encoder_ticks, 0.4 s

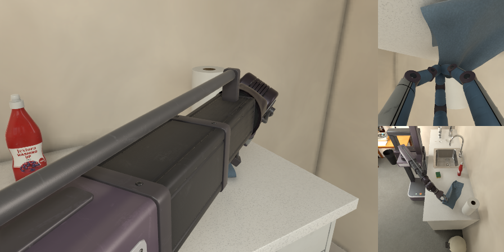R joints -33 125 122 29 -48 -91, 714 539 1012, 36 67 -65, -49 73 48, 0, tips 0 -7 148, 7 3 148, -7 2 147. Torso joints 692. Camera 250 -27 1330, 48 80 -37, 86 -51 1
1672,125,122,2382,1496,1010,0,0,-7,148,7,3,148,-7,2,147,692

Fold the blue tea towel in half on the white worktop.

1673,125,122,2382,1496,1010,50,0,25,123,-33,-19,109,31,-18,109,692
